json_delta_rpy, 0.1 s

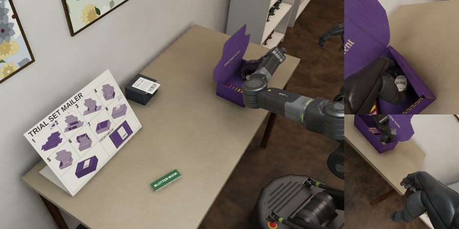R 366 -384 169, 0 0 -100, 87 50 0, 72, tips 15 3 124, 21 91 125, 4 90 125, -13 91 121, -27 93 108. L 568 -65 18, 0 0 -100, -100 -7 0, 42, tips 15 -20 124, 21 -76 125, 4 -78 125, -12 -70 122, -27 -73 109. Base. Camera -159 1058 1089, 53 -44 -73, -64 -77 0

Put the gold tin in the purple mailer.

{"left": {"grip": 0.28, "thumb": {"thumb_x": 0.0, "thumb_y": 6.0, "thumb_z": 2.0}, "index": {"index_x": 0.0, "index_y": -4.0, "index_z": 1.0}, "middle": {"middle_x": 0.0, "middle_y": -3.0, "middle_z": 1.0}}}
